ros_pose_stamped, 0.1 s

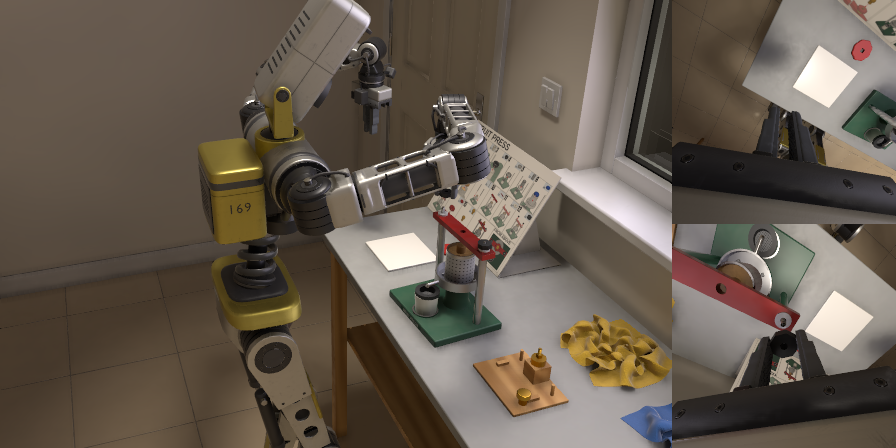R 441 14 274, 0 0 -100, -72 70 0, 29. L 370 335 322, 0 0 -100, 33 -94 0, 12. Base. Camera -305 -1435 1074, 27 83 -48, 95 -31 -1
right_pose: {position: {x: 0.4409, y: 0.0141, z: 0.2739}, orientation: {x: 0.388, y: -0.922, z: -0.001, w: 0.000}}
right_gripper: {position: 0.0287}
left_pose: {position: {x: 0.3699, y: 0.3353, z: 0.3222}, orientation: {x: 0.986, y: 0.169, z: -0.001, w: 0.000}}
left_gripper: {position: 0.0124}
base: {forward: 0.0000, left: 0.0000, turn_left: 0.000}

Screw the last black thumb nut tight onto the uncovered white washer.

right_pose: {position: {x: 0.4408, y: 0.0144, z: 0.2740}, orientation: {x: 0.389, y: -0.921, z: 0.000, w: -0.004}}
right_gripper: {position: 0.0000}
left_pose: {position: {x: 0.3696, y: 0.3348, z: 0.3224}, orientation: {x: 0.986, y: 0.169, z: -0.001, w: 0.000}}
